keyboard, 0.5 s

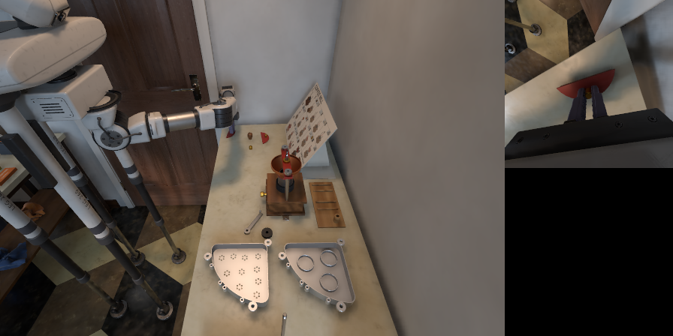R -153 764 1171, -1 100 -1, 28 1 96, 12. Base. Camera 786, -3 67 74, 100 5 0

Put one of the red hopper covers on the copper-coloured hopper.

> d18 r58 s44 e15 x11
